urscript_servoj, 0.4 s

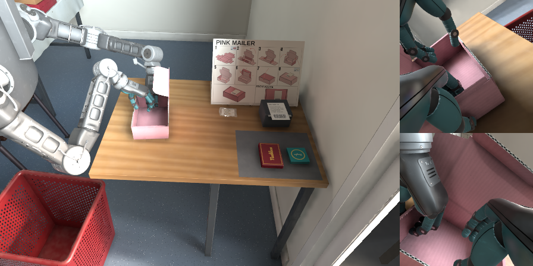R joints 25 5 -52 115 -14 -107 55, 457 15 92, 6 -3 -100, 99 -15 7, 39, tips 14 19 124, 21 73 125, 4 74 125, -12 73 122. L joints 46 38 -56 92 86 -77 -59, 494 117 25, 0 5 -100, 17 98 5, 16, tips 16 -35 124, 21 -66 125, 4 -65 124, -12 -64 121. Torso joints 296. Base. Camera 489 -960 861, 16 70 -70, 98 -20 2
servoj([0.4431, 0.0814, -0.9110, 2.0053, -0.2357, -1.8601, 0.9574]) # right
rq_move(152) # right
set_thumb([0.014, 0.019, 0.124]) # right
set_index([0.021, 0.073, 0.125]) # right
set_middle([0.004, 0.074, 0.125]) # right
set_ring([-0.012, 0.073, 0.122]) # right
servoj([0.8083, 0.6567, -0.9700, 1.6061, 1.4995, -1.3389, -1.0350]) # left
rq_move(213) # left
set_thumb([0.016, -0.035, 0.124]) # left
set_index([0.021, -0.066, 0.125]) # left
set_middle([0.004, -0.065, 0.124]) # left
set_ring([-0.012, -0.064, 0.121]) # left
set_torso([0.296])
set_base([0.000, 0.000, 0.0000])

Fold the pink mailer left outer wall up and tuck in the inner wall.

servoj([0.4442, 0.0924, -1.2189, 2.0213, -0.6374, -1.8133, 1.1312]) # right
rq_move(158) # right
set_thumb([0.015, 0.021, 0.124]) # right
set_middle([0.004, 0.073, 0.125]) # right
servoj([0.8065, 0.6576, -0.9702, 1.6057, 1.4987, -1.3370, -1.0362]) # left
rq_move(253) # left
set_thumb([0.015, -0.040, 0.123]) # left
set_index([0.021, -0.063, 0.124]) # left
set_middle([0.004, -0.063, 0.124]) # left
set_ring([-0.012, -0.062, 0.120]) # left
set_base([0.000, 0.000, 0.0001])
